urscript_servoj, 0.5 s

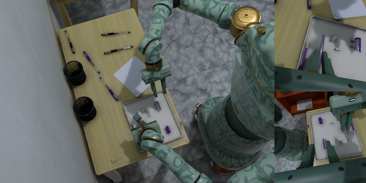R joints 95 52 -75 114 -98 82 -62, 488 -118 125, -5 57 -82, 99 12 2, 30. L joints 82 19 -71 82 -120 76 -51, 591 -33 23, 6 -58 -81, -99 -10 0, 10. Torso joints 172. Base. Camera 654 273 1160, -7 -37 -92, -97 25 -3
servoj([1.6506, 0.9116, -1.3075, 1.9969, -1.7117, 1.4328, -1.0906]) # right
rq_move(186) # right
servoj([1.4230, 0.3293, -1.2407, 1.4317, -2.0936, 1.3262, -0.8856]) # left
rq_move(233) # left
set_torso([0.172])
set_base([0.000, 0.000, 0.0000])

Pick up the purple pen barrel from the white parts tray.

servoj([1.4375, 0.3311, -1.2400, 1.4374, -2.0894, 1.3411, -0.8819]) # left
rq_move(255) # left
